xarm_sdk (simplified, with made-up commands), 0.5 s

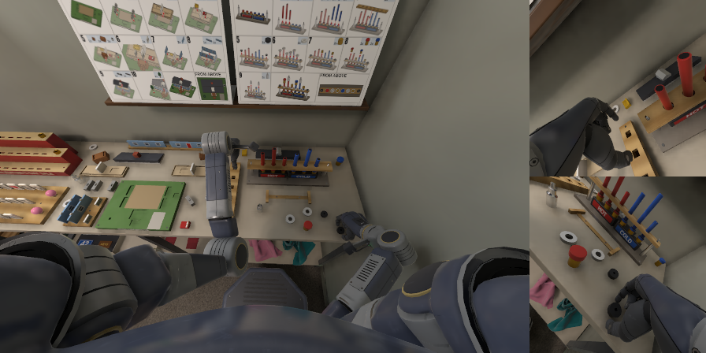R 322 -287 17, 0 0 -100, 97 26 0, 21, tips 15 21 125, 15 72 126, 6 44 75, -10 40 66, -21 39 60. L 564 134 133, 0 0 -100, -100 -1 0, 39, tips 15 -9 124, 15 -84 126, 6 -43 75, -10 -40 66, -22 -40 59. Base. Camera 104 2 699, 56 2 -83, 3 -100 0
right.set_servo_cartesian([322.3, -287.0, 16.5, -179.9, -0.3, 104.8])
right.set_gripper_position(190)
right.move_thumb(15.2, 21.4, 124.5)
right.move_index(15.5, 71.9, 125.5)
right.move_middle(6.2, 43.9, 74.5)
right.move_ring(-9.7, 40.4, 66.5)
right.move_little(-21.5, 39.4, 59.8)
left.set_servo_cartesian([564.3, 133.9, 133.4, -179.8, 0.1, -89.5])
left.set_gripper_position(350)
left.move_thumb(14.9, -9.2, 124.4)
left.move_index(15.4, -84.2, 125.5)
left.move_middle(6.2, -43.2, 74.5)
left.move_ring(-9.8, -40.4, 65.7)
left.move_little(-21.5, -39.5, 59.3)
base.move(0.0, 0.0, 0.0)

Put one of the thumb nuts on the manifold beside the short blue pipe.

right.set_servo_cartesian([322.2, -286.5, 14.0, -179.9, -0.2, 104.7])
right.set_gripper_position(79)
right.move_thumb(15.4, 30.0, 124.6)
right.move_index(15.4, 62.7, 125.7)
right.move_middle(6.1, 43.9, 74.6)
right.move_ring(-9.7, 40.5, 66.5)
right.move_little(-20.5, 39.4, 59.1)
left.set_servo_cartesian([564.2, 133.8, 133.5, -179.8, 0.2, -89.5])
left.set_gripper_position(353)
left.move_thumb(14.5, -9.2, 124.4)
left.move_middle(6.2, -43.3, 73.8)
left.move_ring(-9.8, -40.5, 65.7)
left.move_little(-21.3, -39.5, 59.4)
